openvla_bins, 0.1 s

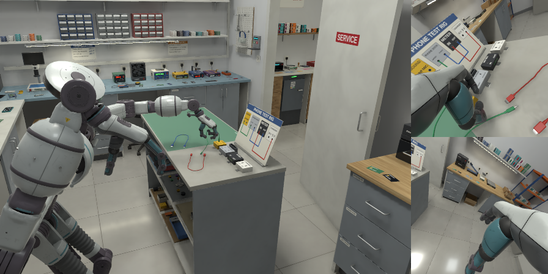R -202 89 902, 0 92 38, 99 -5 11, 119, tips 21 -14 152, 30 130 154, 6 130 155. L 21 11 2175, -2 92 39, -96 -12 25, 11, tips 24 -36 133, 26 -81 135, 9 -54 93. Base. Camera 1825, 0 -93 -38

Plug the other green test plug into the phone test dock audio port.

128 128 128 128 128 128 255 128 128 128 128 128 128 128 128 128 125 133 130 109 129 135 24 128 128 128 128 128 128 128 128 128 128 128 128
